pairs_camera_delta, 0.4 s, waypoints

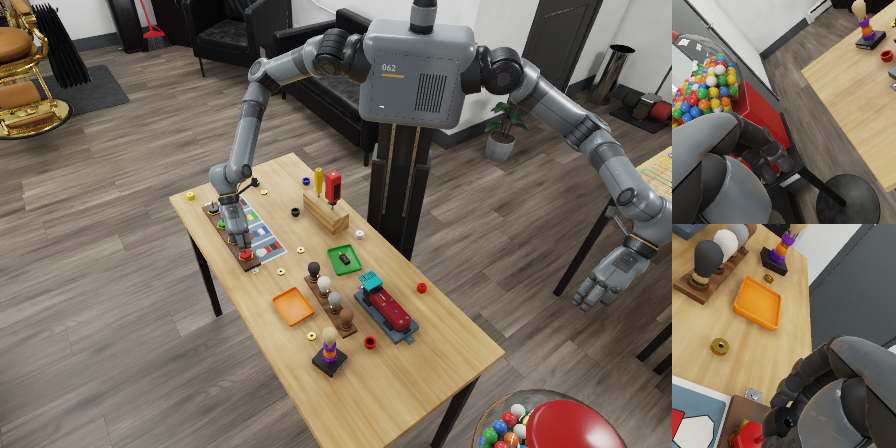R -296 57 1349, -1 72 69, 32 66 -68, 22, tips 17 28 123, 25 66 124, 6 67 124, -14 43 56. L 588 164 968, -2 72 69, 77 -43 47, 58, tips 17 -10 124, 27 -84 125, 6 -85 125, -13 -40 66. Base. Camera 1064, 1 -72 -69

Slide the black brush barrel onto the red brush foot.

R: position x=+0 y=+7 z=+7 grip=-15 thumb thumb_x=+1 thumb_y=+15 thumb_z=-4 index index_x=-1 index_y=-7 index_z=-2 middle middle_x=+0 middle_y=-8 middle_z=-3 ring ring_x=+0 ring_y=+0 ring_z=+0 | L: position x=+0 y=+0 z=+0 grip=+1 thumb thumb_x=+0 thumb_y=+0 thumb_z=+0 index index_x=+0 index_y=+0 index_z=+0 middle middle_x=+0 middle_y=-1 middle_z=+0 ring ring_x=+0 ring_y=+0 ring_z=-1 | base forward=+0 left=+0 turn_left=+0.0
